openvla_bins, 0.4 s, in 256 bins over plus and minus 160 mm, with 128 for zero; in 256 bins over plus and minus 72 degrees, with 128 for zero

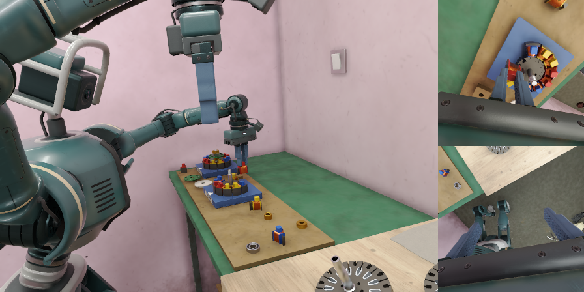R -14 -53 470, 10 97 23, 3 23 -97, 110. L 83 56 1191, 10 97 23, -82 21 -53, 14. Base. Camera 465, -10 -97 -23

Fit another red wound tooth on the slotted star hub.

128 128 128 128 128 128 255 122 136 145 127 111 125 0 128 128 128
